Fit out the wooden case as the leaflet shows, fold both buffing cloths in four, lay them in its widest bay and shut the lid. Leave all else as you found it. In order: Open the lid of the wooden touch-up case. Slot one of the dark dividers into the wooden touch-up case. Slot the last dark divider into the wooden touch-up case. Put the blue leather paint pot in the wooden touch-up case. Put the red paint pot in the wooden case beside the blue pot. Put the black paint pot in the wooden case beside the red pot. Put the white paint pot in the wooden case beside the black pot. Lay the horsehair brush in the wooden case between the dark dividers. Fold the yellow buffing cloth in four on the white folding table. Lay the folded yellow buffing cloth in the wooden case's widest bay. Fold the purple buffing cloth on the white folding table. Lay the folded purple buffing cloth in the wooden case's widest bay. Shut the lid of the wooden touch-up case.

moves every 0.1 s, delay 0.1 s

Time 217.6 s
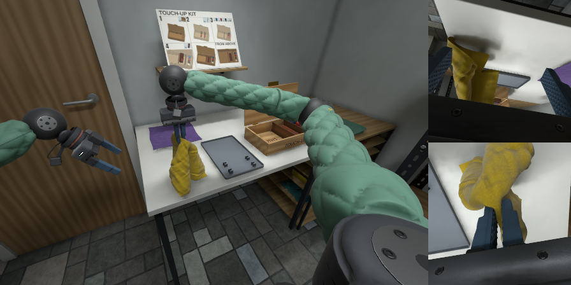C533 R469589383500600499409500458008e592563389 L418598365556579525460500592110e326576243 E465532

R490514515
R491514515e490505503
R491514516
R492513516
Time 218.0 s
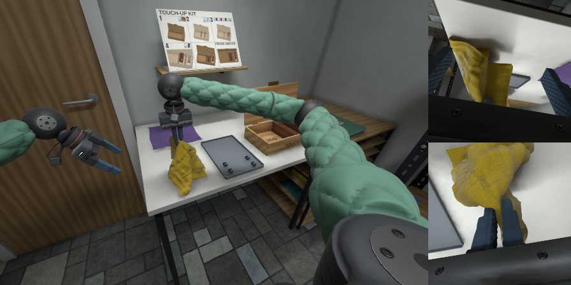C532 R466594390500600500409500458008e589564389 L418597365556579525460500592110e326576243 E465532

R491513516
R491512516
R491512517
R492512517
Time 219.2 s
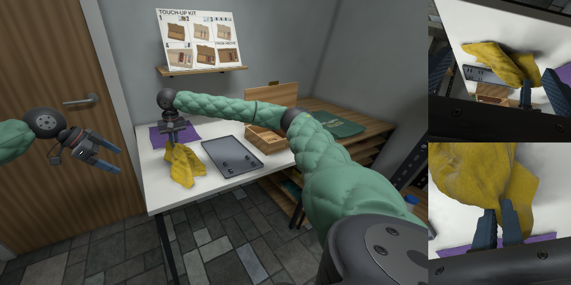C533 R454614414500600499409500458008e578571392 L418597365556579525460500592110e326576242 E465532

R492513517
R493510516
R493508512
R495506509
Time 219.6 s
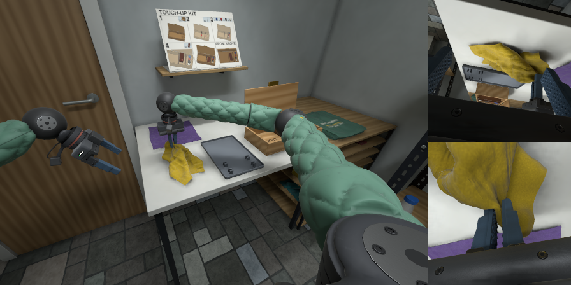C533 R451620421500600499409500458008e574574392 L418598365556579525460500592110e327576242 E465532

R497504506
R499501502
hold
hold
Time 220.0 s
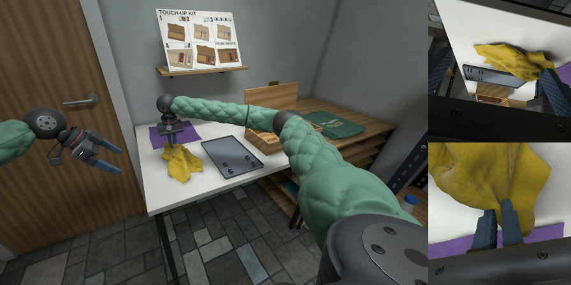C533 R450621423500600500409500458008e573574393 L418597365556579525460500592110e327576242 E465532

hold
R500498499500500500525
hold
hold
hold
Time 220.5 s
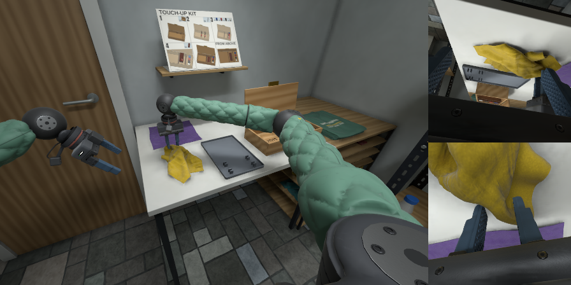C533 R450621423500600500409500458033e573574393 L418597365556579525460500592110e327576242 E465532

R500497498500499500500
R500492498500496500500
R500485498500492500500
R501478497501487500503
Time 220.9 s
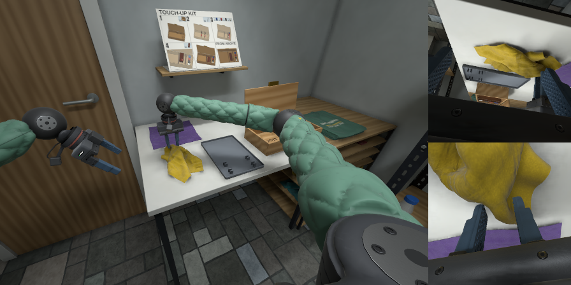C533 R451619423500600499412500453033e573573393 L418597365556579525460500592110e327576242 E465532

R503475495501484500500
R505479493500483500500e499492501
R508485492500483500500e502495500
R509491491500483500500e502497500
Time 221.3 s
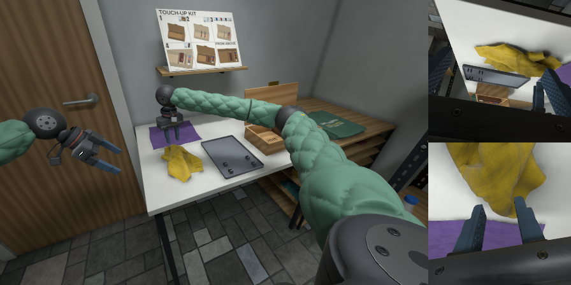C533 R452611421500600500424500435036e574570393 L418597365556579525460500592110e327576242 E465532

R508494491500483500500
R508497490500483500500
R509499490500483500500
R511500489500483500500
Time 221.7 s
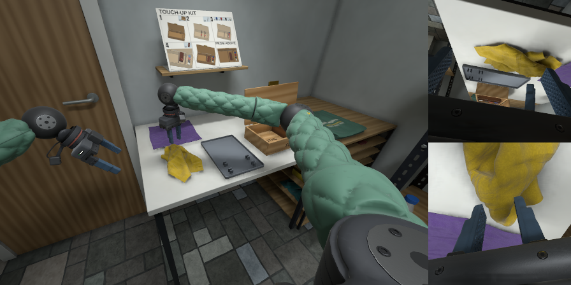C533 R457609417500600500446500416036e580568392 L418597365556579525460500592110e327576243 E465532

R511500489500483500500
R511500489500483500500
R511500489500483500500
R511500489500483500500
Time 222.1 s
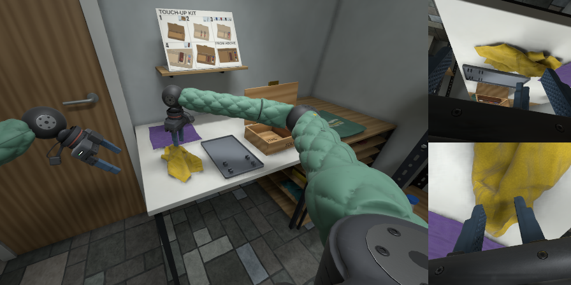C533 R461610413499600500469500405036e585569390 L418597365556579525460500592110e326576243 E465532

R510500488500483500500
R511500489500483499500e506500498
R511500488500483499500e507498498
R510500489500484500500
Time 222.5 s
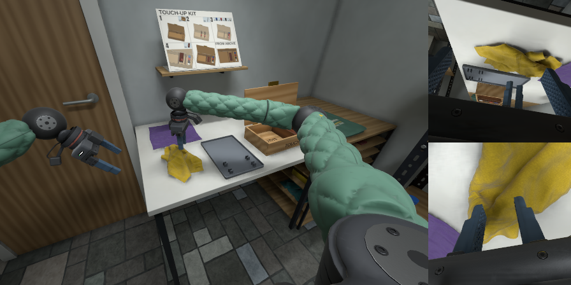C533 R466612409500600500495500400036e590569389 L418598365556579525460500592110e326576242 E465532

R511501489500484500500
R511500489500483500500
R511501488500482500500
R511501489500482500500
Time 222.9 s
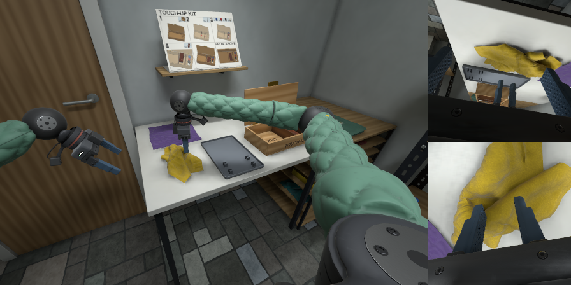C533 R471612404500600500520500402036e596569387 L418598365556579525460500592110e326576242 E465532

R511500489500483500500
R511500489500483500500
R511500489500483500500
R510500490500484500500
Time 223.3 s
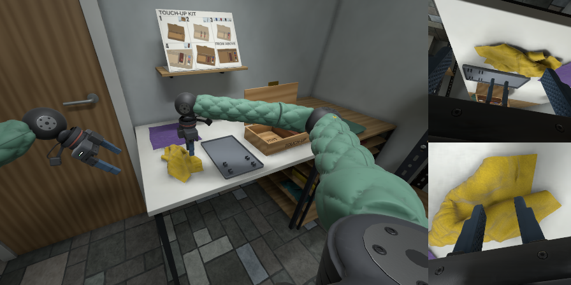C533 R475613401500600500542500409036e600569385 L418598365556579525460500592110e326576243 E465532

R509501490500483500500
R508502490500483500500
R508503491500483499500e503499499
R508507492500484499500
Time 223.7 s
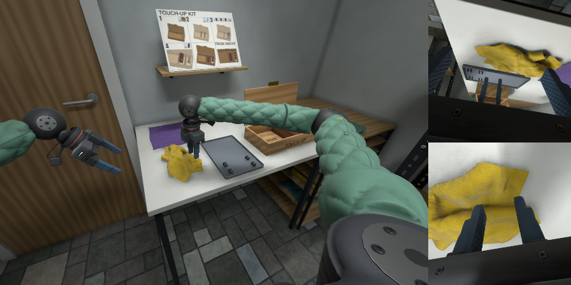C532 R479615397499600500564500423036e604569384 L418598365556579525460500592110e326576243 E465532

R507511492500484500500
R505516494500485500500
R502517497500487500500
R500514498500490500500
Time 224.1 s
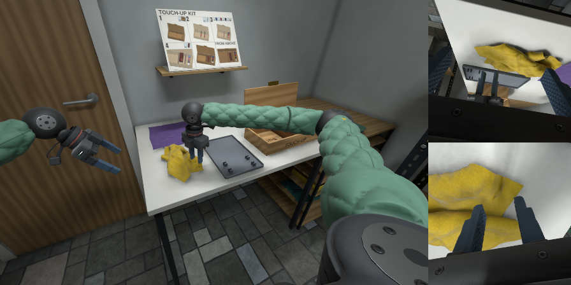C532 R482621395500600500581500441036e607570382 L418597365556579525460500592110e326576243 E465532

R500509499500493500500
R500504499
hold
hold
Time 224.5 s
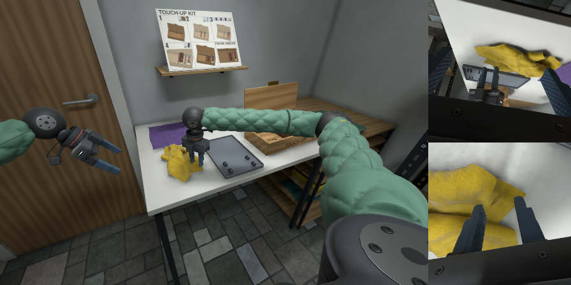C532 R482624395500600500585500447036e607571382 L418597365556579525460500592110e326576243 E465532

hold
R499502498
R499507498501500500500
R499509499
R500508499
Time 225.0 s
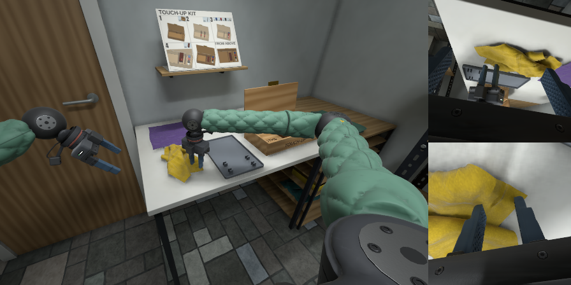C532 R481627394500600500585500447036e607572382 L418597365556579525460500592110e326576243 E465532

R500507499
R500506499
R500504499
R500502498
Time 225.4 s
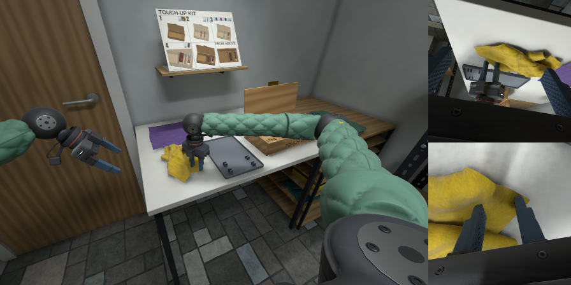C532 R482630395500600500585500447036e607573382 L418597365556579525460500592110e326576243 E465532

R500501498
R500502499
R500502499500501500495
R500501499
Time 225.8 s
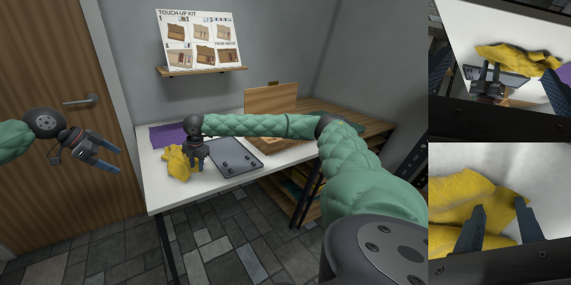C532 R482631395500600500584500446036e607574382 L418597365556579525460500592110e326576243 E465532

R500501499500500500495
hold
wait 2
R500501499500500501494
hold
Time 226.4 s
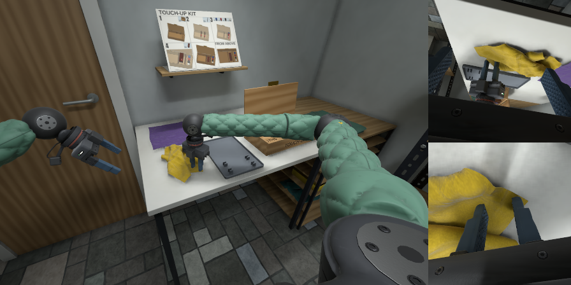C532 R482631395500600500584500446032e607574382 L418597365556579525460500592110e326576243 E465532

hold
R499501499501500500500
R499501499501500500495
hold
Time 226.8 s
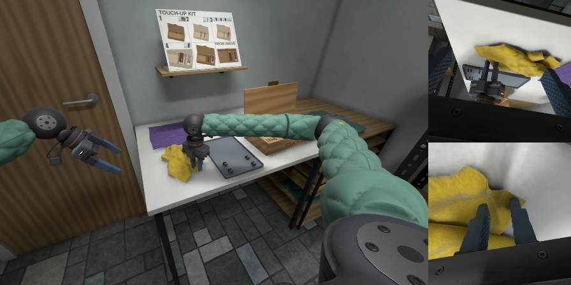C532 R481631395500600500584500446026e607574382 L418597365556579525460500592110e326576243 E465532

hold
hold
R500501498500500500494
hold
hold
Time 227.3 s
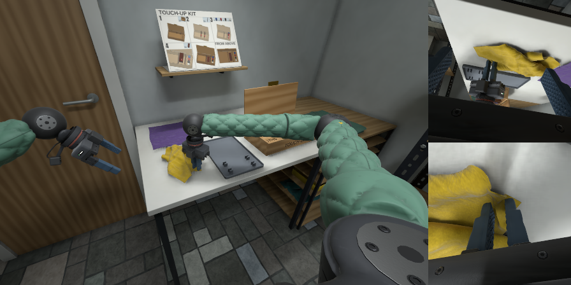C532 R481631395500600500584500446015e607574382 L418597365556579525460500592110e326576243 E465532

hold
R500501499500500500495
hold
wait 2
R500501499500500500497
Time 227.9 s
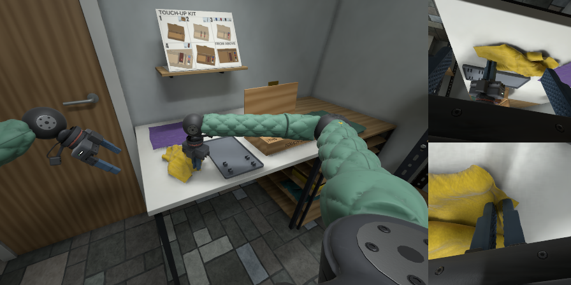C532 R481631395500600500584500446010e607574382 L418597365556579525460500592110e326576243 E465532

hold
R500501499500500500503
hold
R500501499501500500495
hold
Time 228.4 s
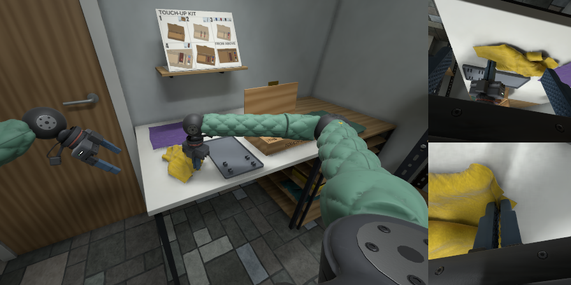C532 R481631395500600500584500446006e607574382 L418597365556579525460500592110e326576243 E465532

hold
hold
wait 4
R500496498
R501490499499500501500
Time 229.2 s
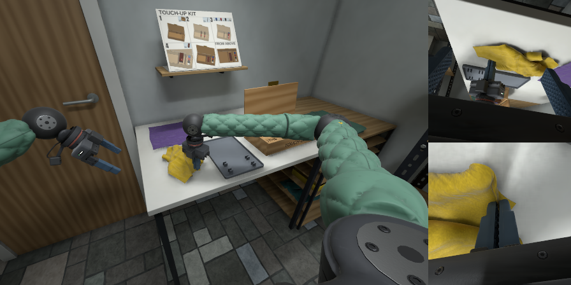C532 R482630395500600501584500446003e607574382 L418597365556579525460500592110e326576243 E465532

R505483499
R510480499
R516482500
R520487502
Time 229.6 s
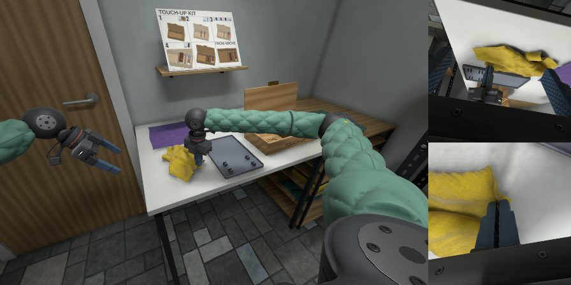C532 R486624395499600500584501446003e611571380 L418597365556579525460500592110e326576243 E465532

R523491503
R524492503
R524492502
R522492501
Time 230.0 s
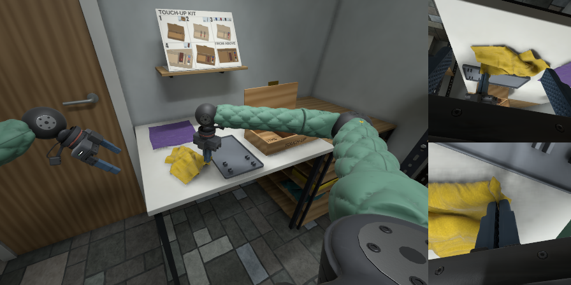C532 R495621396499600500584501446003e618569376 L418597365556579525460500592110e326576243 E465532

R520493501
R517494502e509493494
R514495501500501499500e506495496
R509496500
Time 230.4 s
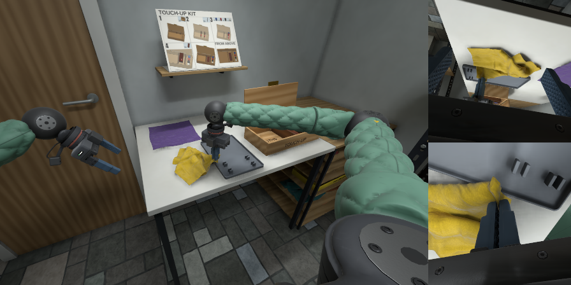C532 R503619398500600500584500446003e627566371 L417597365556579525460500592110e326576243 E465532

R504498499
hold
R500498499
hold
R500498499500500501500 L502499499500500500494
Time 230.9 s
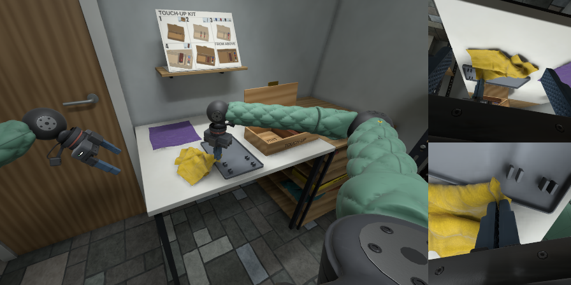C532 R504619398500600500584500446003e628566370 L417598365556579525460500592110e326577243 E465532

R500498499498501502500 L509501500500502503500
R501498499497503503500 L517503501499504506483
R501498499495505505500 L527504503498505510500
R501498499493507507500 L534506504497506512490
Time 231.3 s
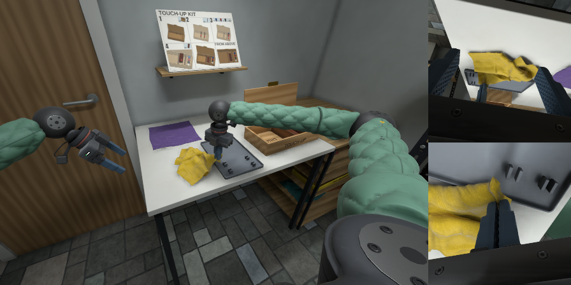C532 R505619398495600495582501442003e630566369 L424599366551584521464498593093e329574250 E465532

R501497499492507507500 L537507504497507513500e522483543
R501497499492507507500 L536507504497507513489e524481543
R500497499492507507500 L535506504498507513500
R500497499492507507500 L535506504498507513489
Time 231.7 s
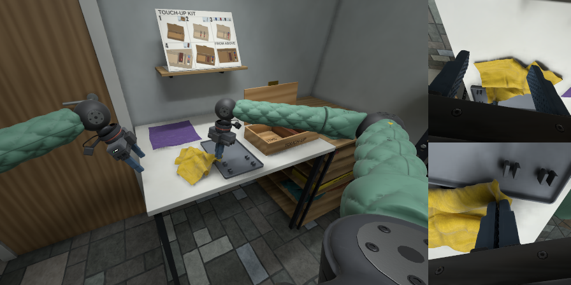C533 R505618398485598486576502435003e632566366 L438602368537592513473497596072e335567262 E465532

R500497499493507507500 L535506504497507513500
R501497500493507507500 L536507504497507513490
R501497500493506506500 L535506504497507513500
R500497499494506505500 L534506504497507513489e540483540
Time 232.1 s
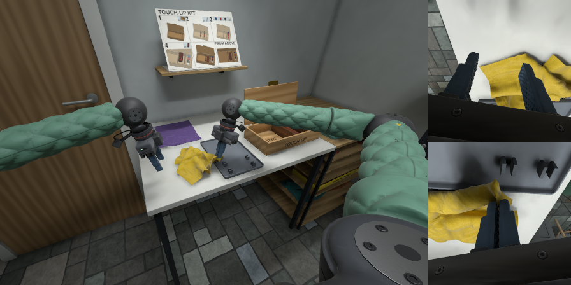C533 R505617398473593476568501427003e637566362 L455606371517598505486498599051e351558284 E465532

R499497499496505504500e501499499 L533507505497507513500e541483538
R500497499497503503500 L531511505498506512500
L529517505499504508500
L528525505500502504497
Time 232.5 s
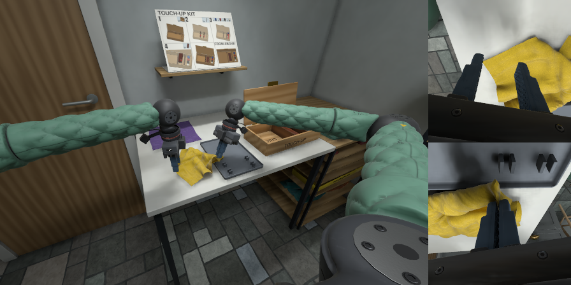C533 R505618398467590473564500424003e638566361 L467611373502600501494499600040e363553295 E465532

L523525507
L518523506
L512518503
R500498498 L509512501e512509508
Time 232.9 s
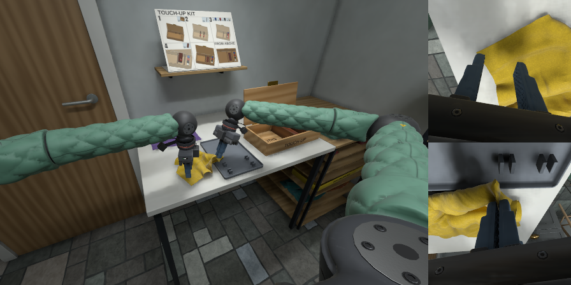C533 R505618398467590473564500424003e638566361 L477623376500600500495500600037e374559302 E465532

L504505500e508505505
Le505503504
Re497500503
hold
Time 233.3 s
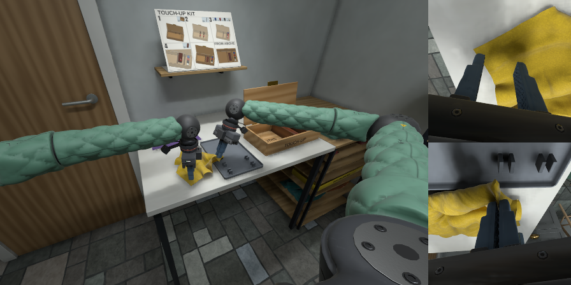C533 R505617398467591473564500424003e638564361 L478624377500600501495499600037e375558303 E465532

hold
hold
hold
L500499499
L499504499499500500500
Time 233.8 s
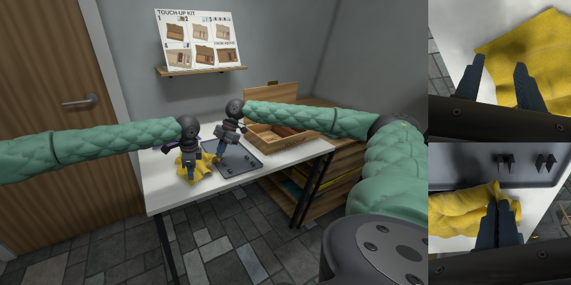C533 R505617398467590473564500424003e638565361 L478624377500600501495499600037e375558303 E465532

L498509499
L498510499
L499508499
L499507498
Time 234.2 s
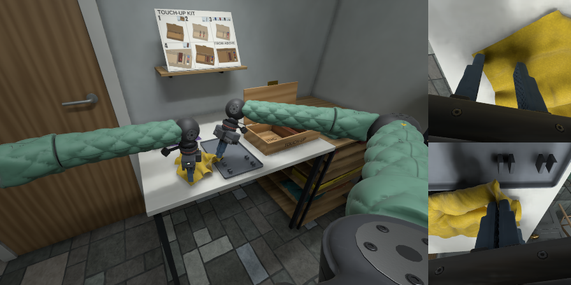C533 R505617398467590473564500424003e638565361 L477628377500600500495500600037e375561303 E465532

L500505498
L500504499
L500502499
L500502499
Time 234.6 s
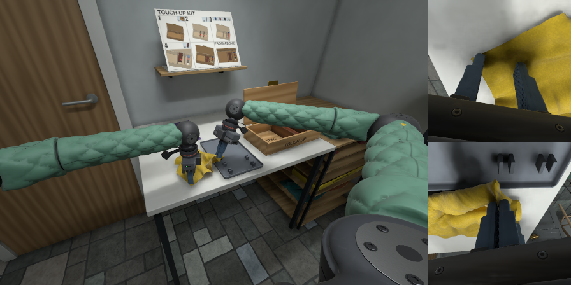C533 R505617398467590473564500424003e638565361 L477631377500600500495500600037e375563303 E465532

L500502499500500500493
hold
hold
L500501498500500500504
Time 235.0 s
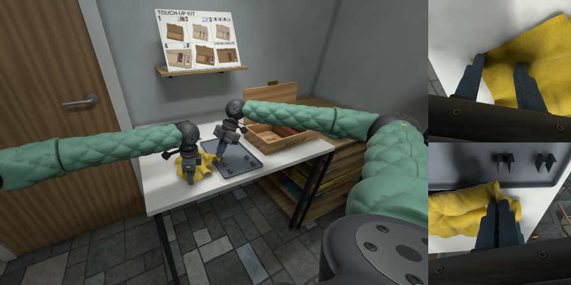C533 R505617398467590473564500424003e638565361 L477631377500600499495501600037e375563303 E465532

hold
hold
L500501499500500500495
hold
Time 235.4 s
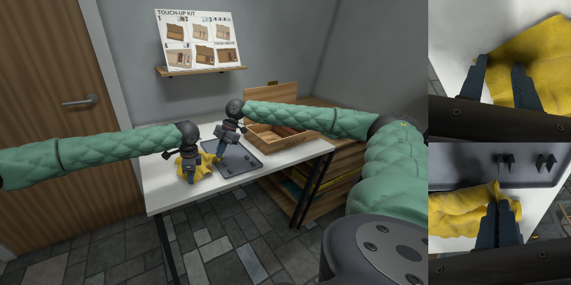C533 R505617398467590473564500424003e638565361 L477631377500600499495501600031e375563303 E465532

L500501498501500500494
hold
L499502499500500500495
L500501499
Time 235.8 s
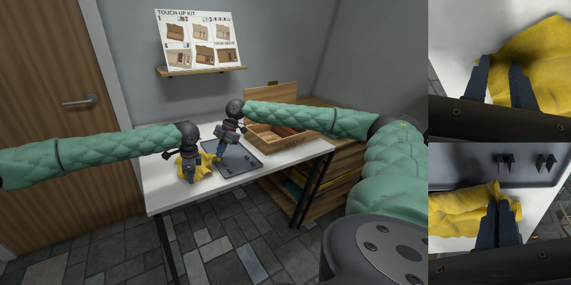C533 R505617398467590473564500424003e638565361 L477631377500600500495500600020e375563303 E465532

L500501499500500500494
hold
L499501498500500500495
hold
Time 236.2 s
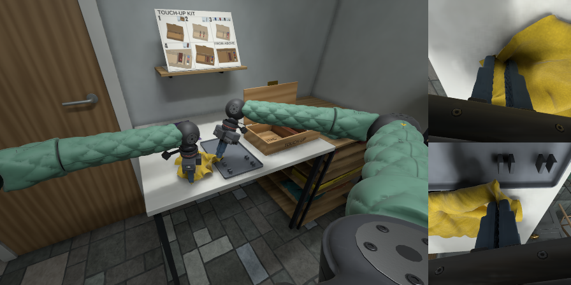C533 R505617398467590473564500424003e638565361 L477631377500600499495501600009e375563303 E465532

L500502499500500500497
hold
L500501498
hold
L500501499501500500495
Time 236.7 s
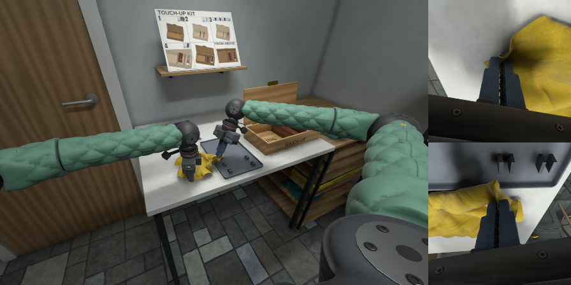C533 R505617398467590473564500424003e638565361 L477631377500600499495501600004e375563303 E465532

hold
hold
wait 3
R498494498502499498500 L498492497
R496489497504499496500 L495483495
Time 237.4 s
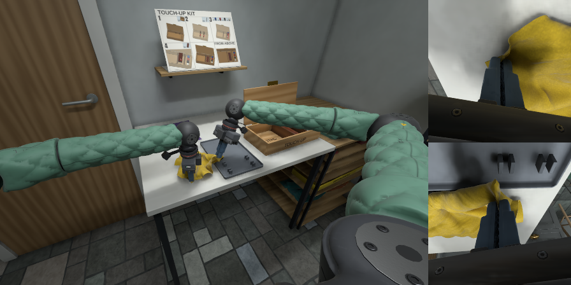C533 R505617398468591473565500424003e637565362 L477631377500600500495500600002e374563303 E465532

R494485496504498495500 L492476496
R493484496504498495500 L490474497
R492485497505497495500 L486474499500501500500
R491485499506497494500 L482474501
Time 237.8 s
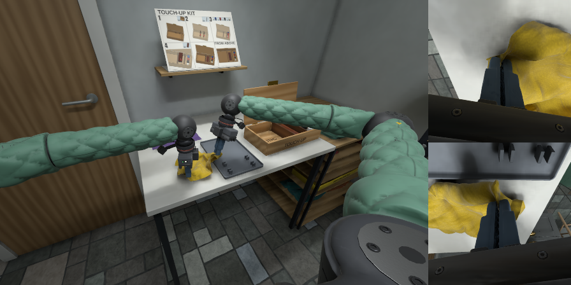C533 R502612397475594478567500426003e633564365 L473622376500600500495500600002e371558300 E465532

R490485499506497493500 L479473503500502500500e492487494
R489484499506497493500 L476472504
R489482500506497494500 L475472504500502501500
R489483500506497494500 L476473504
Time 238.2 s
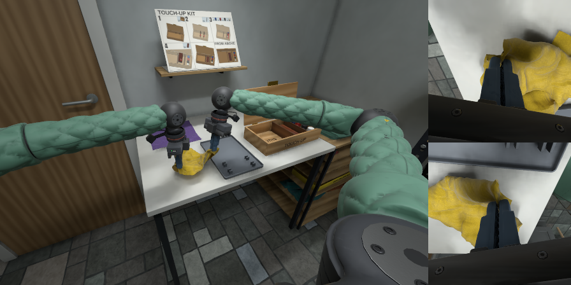C533 R498606397485598485570500429003e626564371 L464611377500600500498500600002e366552296 E465532

R489483502506498494500 L477472506500501500500
R489482504506498494500 L477472508500501500500
R488479508504498495500 L479474510500501500500e499490498
R487476513503498497500 L481474512e502488500
